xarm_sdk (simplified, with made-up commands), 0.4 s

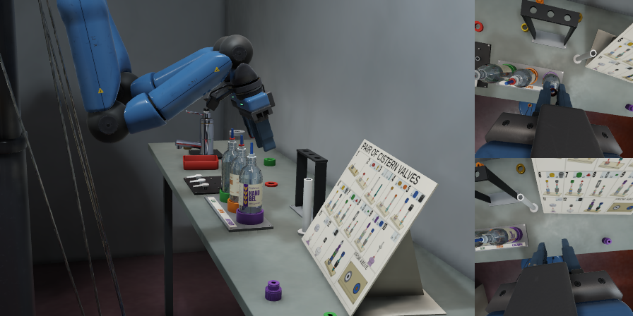R 486 -250 1091, 34 2 -94, 7 -100 0, 32. L 522 -36 1080, 34 0 -94, 0 -100 0, 16. Base. Camera 49 -1604 1383, 26 94 -23, 97 -26 2
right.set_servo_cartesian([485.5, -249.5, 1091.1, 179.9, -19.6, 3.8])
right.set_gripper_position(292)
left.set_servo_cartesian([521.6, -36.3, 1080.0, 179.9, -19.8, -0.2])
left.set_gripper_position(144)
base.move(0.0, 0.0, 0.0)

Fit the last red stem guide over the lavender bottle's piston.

right.set_servo_cartesian([485.4, -249.4, 1091.3, 179.9, -19.6, 3.8])
left.set_servo_cartesian([520.4, -36.3, 1065.1, 179.9, -19.8, -0.2])
left.set_gripper_position(90)
base.move(0.0, -0.1, 0.0)
